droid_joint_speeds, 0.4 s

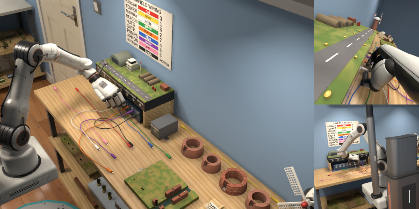R joints -28 27 102 -78 83 126, 646 112 36, 33 -19 -92, 2 -98 21, 11, tips 24 43 155, 25 90 157, 9 62 101, -14 57 89, -31 56 81. Torso joints 408. Base. Camera -134 -1266 1181, 48 65 -59, 80 -60 0

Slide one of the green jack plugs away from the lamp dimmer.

[-0.16, -0.27, 0.27, 0.02, -0.20, 0.05, 0.89, 0.000, -0.003, 0.000, -0.001, 0.004, 0.000, 0.000, 0.000, 0.004, 0.000, -0.002, 0.006, 0.001, -0.001, 0.007, 0.000, 0.000, 0.000, 0.000]
